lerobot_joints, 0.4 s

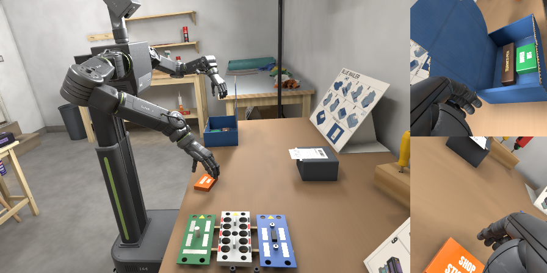R joints 87 85 -125 114 27 -42 85, 431 -425 908, 0 0 -100, 94 -34 0, 78, tips 13 -6 105, 18 84 106, 3 85 106, -10 85 102, -23 84 88. L joints 34 61 -36 120 -106 69 172, 449 207 1024, -3 3 -100, -61 79 4, 60, tips 12 -3 105, 18 -76 105, 3 -76 105, -11 -76 102, -23 -77 91. Torso joints 813. Base. Camera 552 -1204 1360, -13 92 -38, 99 10 -10
{"right_j1.pos": 87.3, "right_j2.pos": 84.9, "right_j3.pos": -124.6, "right_j4.pos": 113.6, "right_j5.pos": 26.5, "right_j6.pos": -42.3, "right_j7.pos": 85.4, "right_grip.pos": 97, "right_thumb_x.pos": 12.6, "right_thumb_y.pos": -6.2, "right_thumb_z.pos": 104.5, "right_index_x.pos": 17.7, "right_index_y.pos": 84.4, "right_index_z.pos": 105.8, "right_middle_x.pos": 3.0, "right_middle_y.pos": 84.6, "right_middle_z.pos": 105.5, "right_ring_x.pos": -10.2, "right_ring_y.pos": 85.0, "right_ring_z.pos": 102.3, "right_little_x.pos": -23.4, "right_little_y.pos": 83.6, "right_little_z.pos": 88.1, "left_j1.pos": 33.8, "left_j2.pos": 60.6, "left_j3.pos": -36.0, "left_j4.pos": 120.2, "left_j5.pos": -105.5, "left_j6.pos": 68.8, "left_j7.pos": 172.3, "left_grip.pos": 75, "left_thumb_x.pos": 12.3, "left_thumb_y.pos": -2.8, "left_thumb_z.pos": 104.7, "left_index_x.pos": 17.8, "left_index_y.pos": -75.7, "left_index_z.pos": 105.0, "left_middle_x.pos": 3.5, "left_middle_y.pos": -75.7, "left_middle_z.pos": 105.0, "left_ring_x.pos": -10.6, "left_ring_y.pos": -76.5, "left_ring_z.pos": 102.0, "left_little_x.pos": -23.2, "left_little_y.pos": -77.5, "left_little_z.pos": 90.9, "t1.pos": 813.3, "forward.pos": 0.0, "left.pos": 0.0, "turn_left.pos": 0.0}

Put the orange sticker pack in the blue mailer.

{"right_j1.pos": 86.9, "right_j2.pos": 84.5, "right_j3.pos": -124.9, "right_j4.pos": 113.2, "right_j5.pos": 25.7, "right_j6.pos": -42.0, "right_j7.pos": 86.3, "right_grip.pos": 97, "right_thumb_x.pos": 12.6, "right_thumb_y.pos": -6.3, "right_thumb_z.pos": 104.6, "right_index_x.pos": 17.6, "right_index_y.pos": 84.6, "right_index_z.pos": 105.9, "right_middle_x.pos": 3.1, "right_middle_y.pos": 84.8, "right_middle_z.pos": 105.5, "right_ring_x.pos": -10.2, "right_ring_y.pos": 85.2, "right_ring_z.pos": 102.3, "right_little_x.pos": -23.7, "right_little_y.pos": 84.7, "right_little_z.pos": 87.4, "left_j1.pos": 18.4, "left_j2.pos": 57.7, "left_j3.pos": -11.3, "left_j4.pos": 118.4, "left_j5.pos": -109.3, "left_j6.pos": 79.3, "left_j7.pos": 172.5, "left_grip.pos": 75, "left_thumb_x.pos": 12.3, "left_thumb_y.pos": -2.3, "left_thumb_z.pos": 104.5, "left_index_x.pos": 17.8, "left_index_y.pos": -75.8, "left_index_z.pos": 105.0, "left_middle_x.pos": 3.4, "left_middle_y.pos": -76.2, "left_middle_z.pos": 105.4, "left_ring_x.pos": -10.6, "left_ring_y.pos": -76.5, "left_ring_z.pos": 102.0, "left_little_x.pos": -23.2, "left_little_y.pos": -77.3, "left_little_z.pos": 90.5, "t1.pos": 814.2, "forward.pos": 0.0, "left.pos": 0.1, "turn_left.pos": 0.0}
